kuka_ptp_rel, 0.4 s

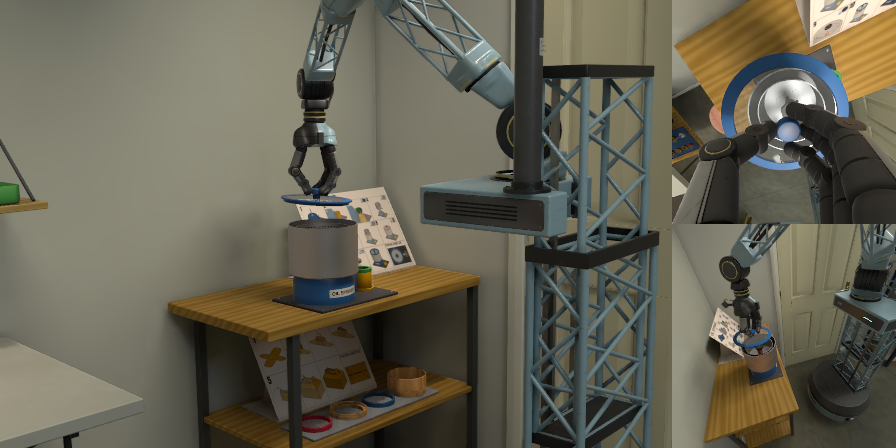R joints -32 40 -46 103 37 52 88, 723 -16 314, 2 1 -100, -49 -87 -2, 27, tips 0 -20 175, 30 11 175, 0 30 180, -30 11 175. Torso joints 640. Camera -914 1640 569, 68 -72 -15, -73 -68 -2

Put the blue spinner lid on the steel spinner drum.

PTP_REL {A1 0.18, A2 0.70, A3 1.24, A4 2.89, A5 1.15, A6 -3.45, A7 -1.28}
GRIP(12.3)
